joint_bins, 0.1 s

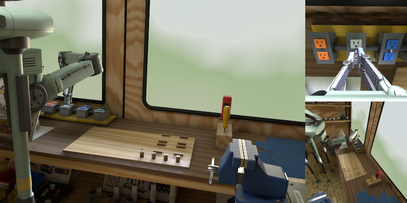R joints 4 104 -96 75 -75 87 52, 734 337 107, 0 0 -100, 30 -95 0, 8. Torso joints 615. Base. Camera -422 -911 529, 84 49 -24, 52 -86 4

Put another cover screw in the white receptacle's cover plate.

128 127 127 129 127 127 128 0 128 128 128 128
